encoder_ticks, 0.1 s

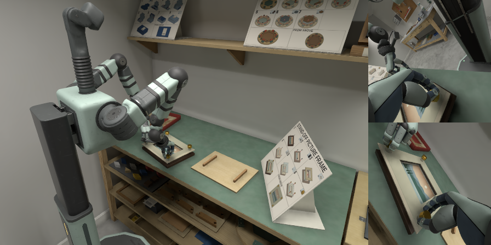R joints 118 3 27 138 29 53 5, 365 -99 927, 1 0 -100, 96 27 1, 18, tips 15 24 105, 20 53 105, 5 55 106, -8 35 49. L joints 120 10 5 110 -25 -27 -111, 371 115 928, -1 1 -100, 41 91 0, 0, tips 21 -37 100, 19 -47 103, 6 -53 105, -8 -36 47. Torso joints 825. Base. Camera -276 -909 1617, 62 65 -43, 72 -69 -1
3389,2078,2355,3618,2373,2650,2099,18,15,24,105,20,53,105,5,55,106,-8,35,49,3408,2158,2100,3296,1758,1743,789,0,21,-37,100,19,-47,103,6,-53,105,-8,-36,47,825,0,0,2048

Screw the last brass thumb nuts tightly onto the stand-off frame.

3388,2081,2352,3615,2370,2647,2091,4,13,31,103,19,50,104,5,50,104,-8,34,55,3403,2157,2102,3286,1758,1743,790,1,13,-33,103,19,-49,104,5,-48,104,-8,-36,47,825,0,0,2048
